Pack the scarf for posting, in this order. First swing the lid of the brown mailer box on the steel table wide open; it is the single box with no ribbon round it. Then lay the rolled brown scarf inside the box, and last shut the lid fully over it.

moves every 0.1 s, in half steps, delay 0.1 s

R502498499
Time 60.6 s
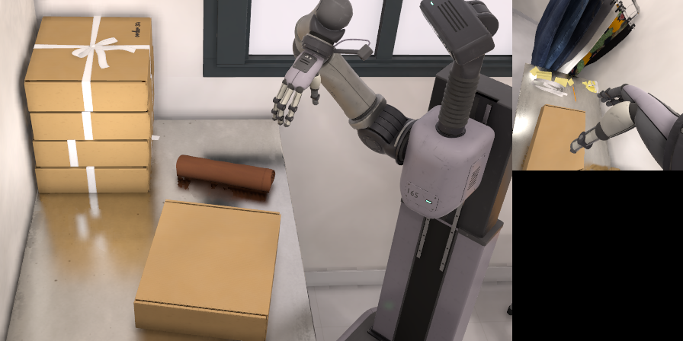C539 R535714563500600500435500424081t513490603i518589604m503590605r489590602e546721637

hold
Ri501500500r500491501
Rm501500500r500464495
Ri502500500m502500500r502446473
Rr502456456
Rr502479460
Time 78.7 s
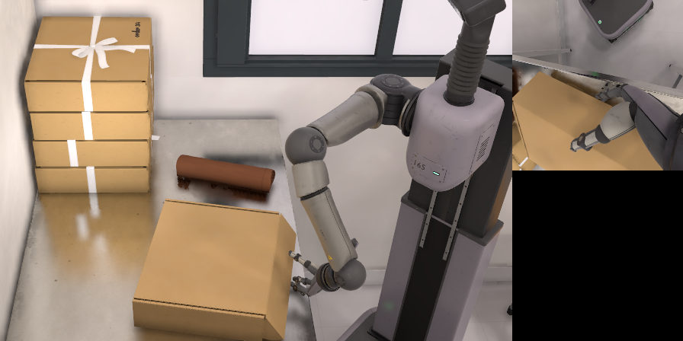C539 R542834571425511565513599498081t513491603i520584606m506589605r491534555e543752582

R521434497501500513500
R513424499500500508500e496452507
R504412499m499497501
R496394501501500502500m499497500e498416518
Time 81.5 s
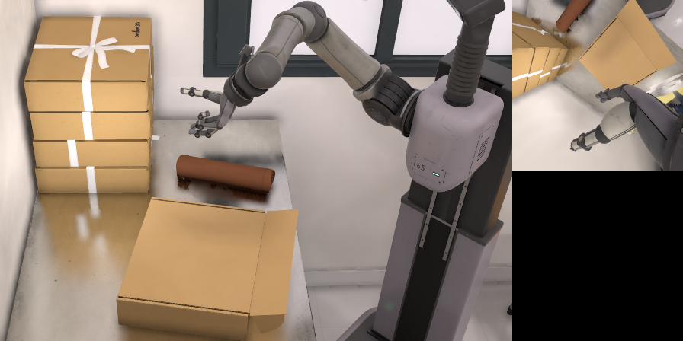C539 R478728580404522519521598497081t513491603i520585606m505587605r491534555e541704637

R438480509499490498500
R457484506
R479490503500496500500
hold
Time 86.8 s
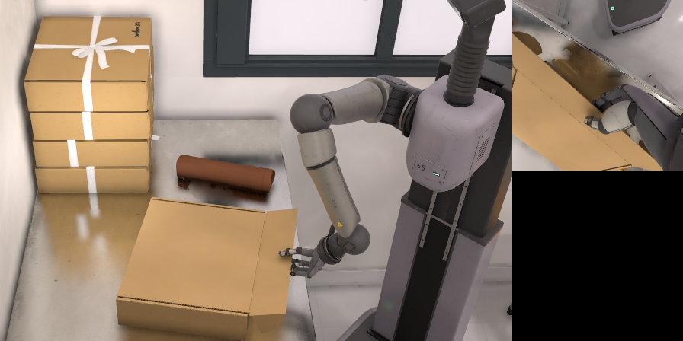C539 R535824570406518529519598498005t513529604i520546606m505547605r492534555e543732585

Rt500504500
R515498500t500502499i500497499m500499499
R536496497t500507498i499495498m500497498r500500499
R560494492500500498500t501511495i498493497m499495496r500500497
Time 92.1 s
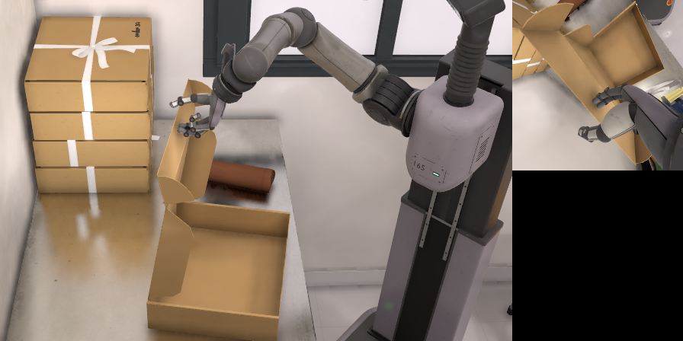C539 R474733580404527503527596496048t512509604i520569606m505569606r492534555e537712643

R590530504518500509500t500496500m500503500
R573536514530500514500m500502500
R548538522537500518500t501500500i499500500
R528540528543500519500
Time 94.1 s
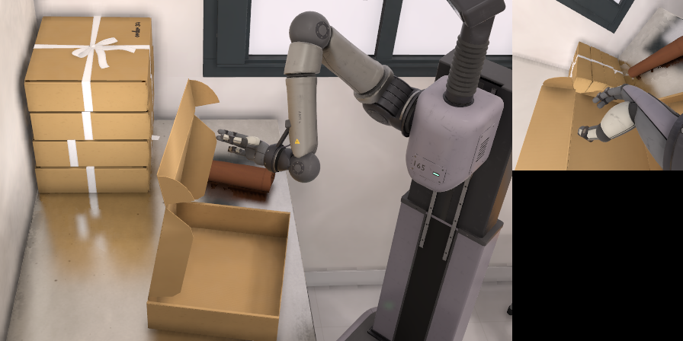C539 R497761602405470500485548586049t513509605i520571606m505570605r492534555e543704617

R514536534544500521500t500501500i500498500m500499501e510538393
R516536535544500521500t500504500i500499500m500498500e508552395
R516536535544500521500t500501500i500498500e507564397
R516536535544500521500t500504500m500497499e506576403
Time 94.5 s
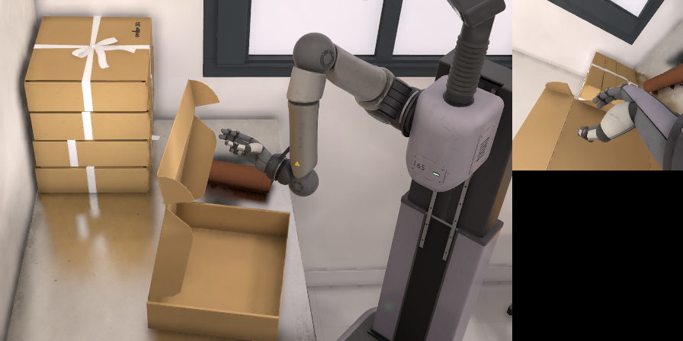C539 R499766606408461492481527594047t513510605i520570606m505569606r492534555e544708604

R516534533544500521500t499500500i500501500m500499500e506588409
R516534533544500521500i500499500e506598417
R511536532542500521500t500499500e506606427
R488546532537500518500e508616436
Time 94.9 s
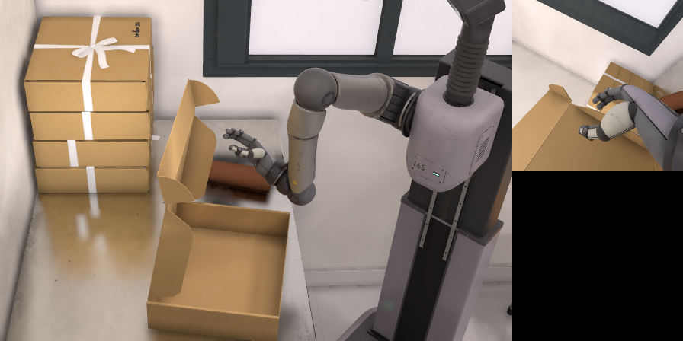C539 R501772611413454482479501598044t512512605i520569606m505567605r492534555e545721589

R462552530530500514500t500502500i500496500m500497500e506616450
R445546521518500509500t500506499i500497499m500497499e509598463
R439530513t500503500i500497500m500496500e513570472
R442512508t500501500m500499500e513542481
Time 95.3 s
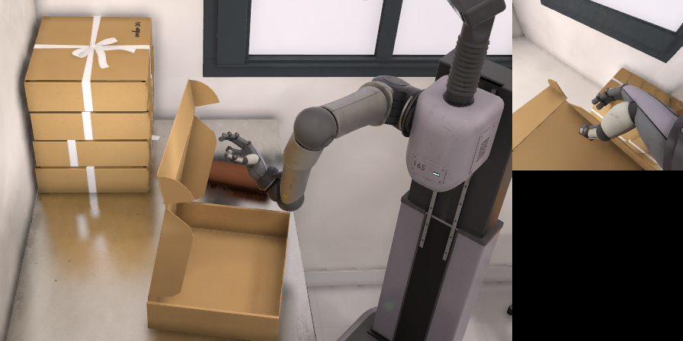C539 R497779616417451473480481596040t512513604i520566605m505566605r492534555e546739580

R449500506t501510499i500494500m500494499r500500499e512528486
R464496503t500502500i500497500m500498500r500500501e511516488
Rt501509499i500495499m500495499r500500499
Rt500497501i500501500m500501501r500500501
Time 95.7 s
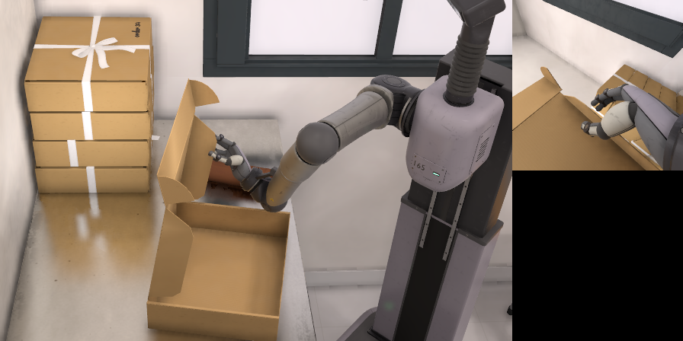C539 R489781617418450472480480596029t513520604i520561605m505561605r492534555e548745578

Ri500501500m500501500
hold
hold
Rt500506500i500495500m500495500
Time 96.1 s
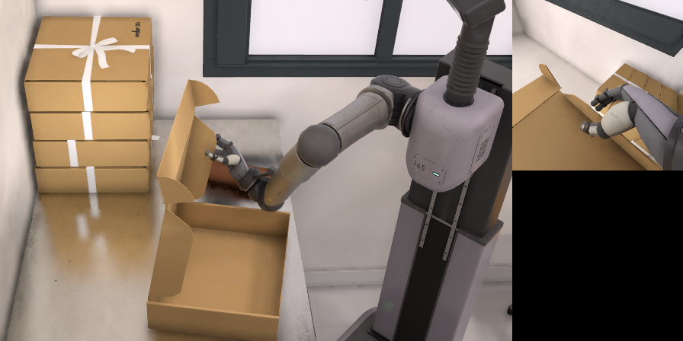C539 R487781617418451472480480596032t513517605i520562605m505562605r492534556e548746577

Rm500495500
Rt500507499i500495500
Rt500506499i500495500m500495500
Ri500495500
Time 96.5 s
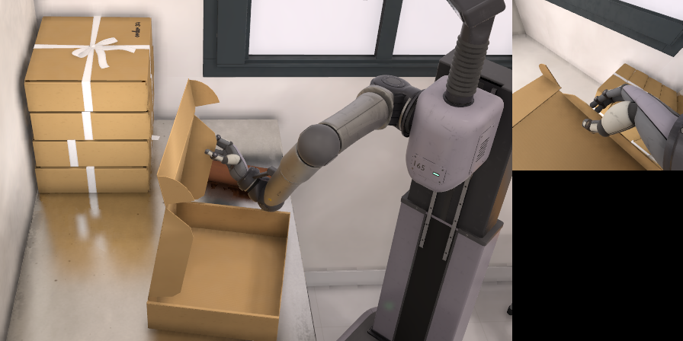C539 R487781617417451472480480596021t513524605i520557605m505557605r492534556e548746577

Ri500495500m500495500
Rt500503500i500495500m500495500
Ri500495500m500495500
Rt499503500i500495500m500495500
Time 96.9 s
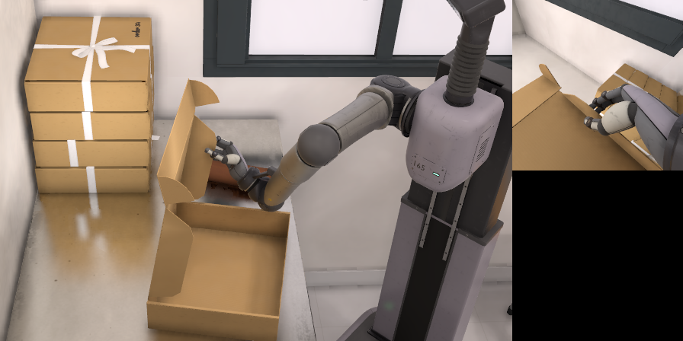C539 R487781617417451472480480596011t513527604i520551605m505551605r492534556e548746577

Rt499503500i500494500m500495500
Rt500503500i500499500m500495500
Rt500503501m500495500
Rt500504501m500497500
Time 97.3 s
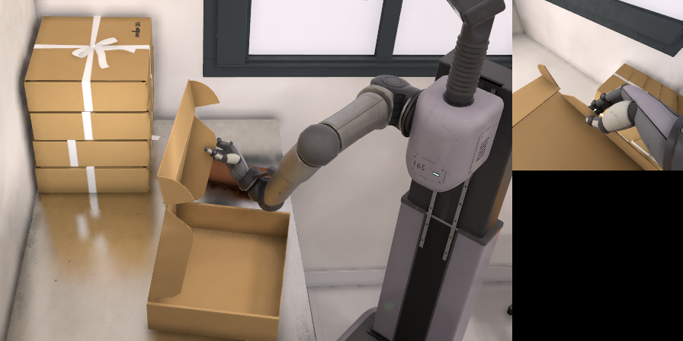C539 R487781617417451473480480596003t513531604i520547606m505546606r492534556e548746577

Rt500504500m500500499
Rt501504498i499496499m500497498
Rt501509496i499494498m499494497r500500498
Rt501512495i499492497m499491496
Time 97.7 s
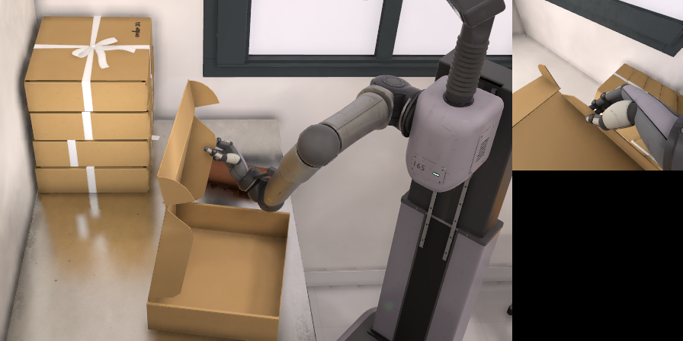C539 R487781617417451473480480596001t513533605i520546605m506546606r492534556e548746577

Ri499494498r500500497
R496494501499500496500
R481490501499500487500r500500498
R462482505498500475500r500500498
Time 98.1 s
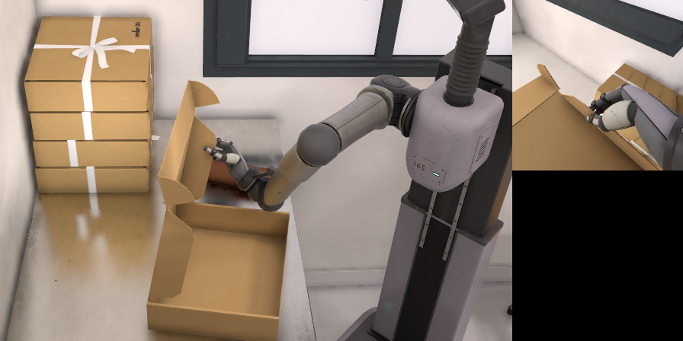C539 R487781617417451473480481596000t512533604i520544605m505544605r492534553e548745577

R445476507496498466500
R434474508496498458500t502511496r500500498
R430476509495498455500e498422524
R426480508495500453500r500500498e497422530
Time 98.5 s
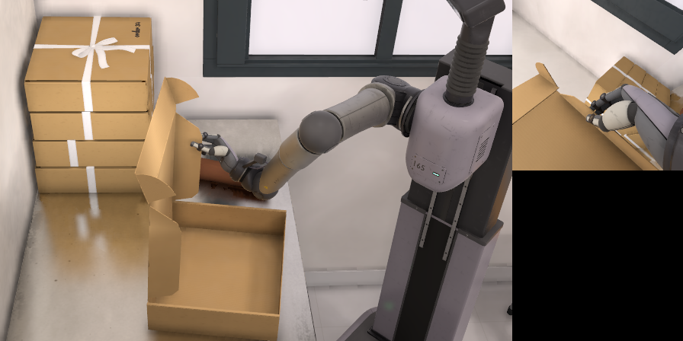C539 R478778619410467473477487596000t512533604i520544605m505544605r492534550e548738578

R423484510495500453500e493426537
R423490510495500453500
R423496510495500453500r500501498
R423502510495500453500
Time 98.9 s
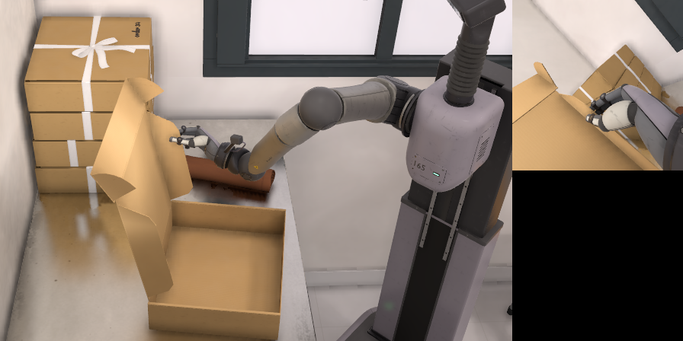C539 R465777620404489474475496597000t513533604i520544605m506544605r492534549e548726583

R423508510495498453500
R423514510495498453500
R423520510493500453500t500512495i499497498m499494497r500501500
R425526510493500453500
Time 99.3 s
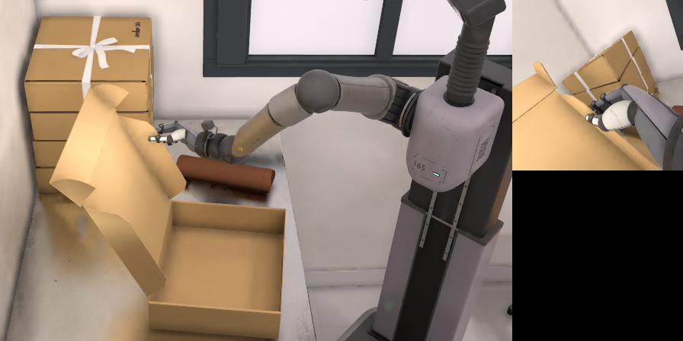C539 R452778621404512474474505597000t514533604i520544605m506544605r492535547e546720590

R427532511493500453500
R431538512495500453500
R433542512496500451500
R438538507494500457500t498511496i500497500
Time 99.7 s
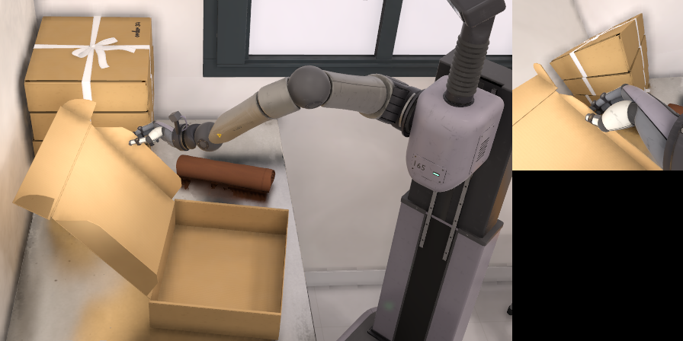C539 R440784624410536474478514596000t514533604i519544604m505544605r492536547e542720594

R450534502495498464500
R464524495496498474500
hold
R493506496498498493500
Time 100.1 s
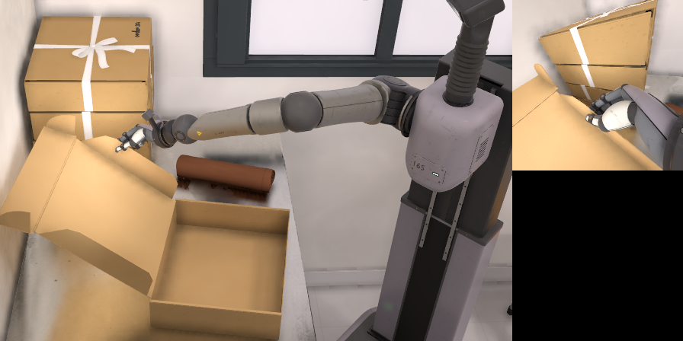C539 R432790625419552473481520596000t513533604i520544605m505544605r492536547e538734591

hold
hold
hold
Rt498509497i499498499m500495498
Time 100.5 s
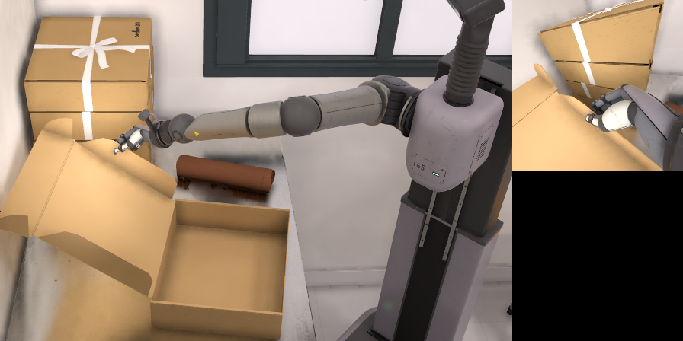C539 R432791624420553472481522596000t513532604i520544605m505544605r492536547e538736590

Rt499503499i500499500m500498499
R504498499t500499500i500501500m500501500
Rt500498500i500502500m500502500
Rt500497500i500504500m500504500
Rt500496500i500505500m500504500
Rt500493500i500509500m500509500r500499504
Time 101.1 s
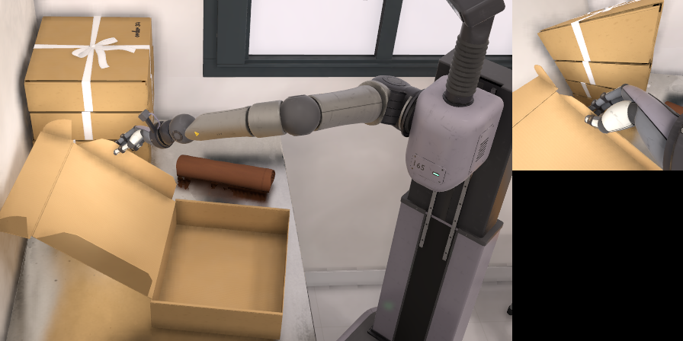C539 R432791624420553472481522596006t513529604i520547605m505548605r492536547e538736590

Ri500508500r500498505
Rt499496500r500498505
Rr500499504
Rm500501500r500500503
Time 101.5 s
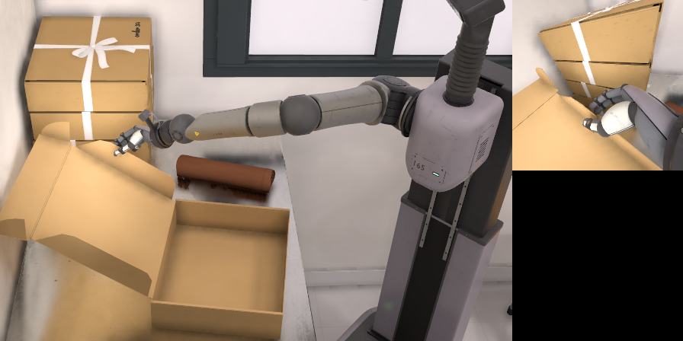C539 R432791624420553472481522596019t513524604i520555605m505555605r492534552e538736591

hold
hold
R517474498t500496500i500504500m500504500r500500501
R535454499
R562438507501502494500t500488500i500512500m500512500
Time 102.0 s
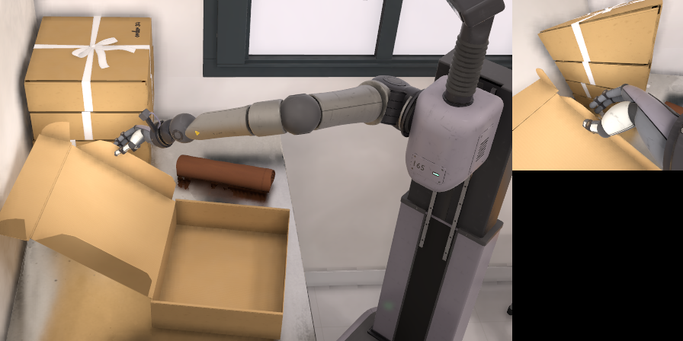C539 R433789624420553472481522596023t512522604i520557605m505557605r492534555e538735590

R583440521504504484500t500481500i500518500m500518500
R595468542507506473500t500475500i500524500m500524500
R598500560507510463500t501479500i500520500m500523500
R597526574509512455500t500485498
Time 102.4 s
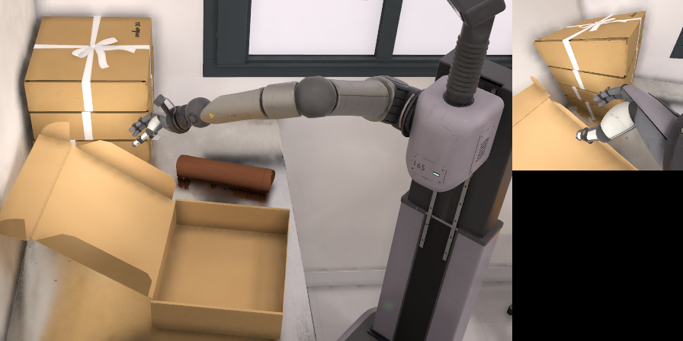C539 R445782628424560475484521596067t512500605i520579606m505579606r492534555e545723589

R596540578510512453500i500506498
R596542578510512451500t500496499i500503499
R598542578510512451500
R598542578510512451500
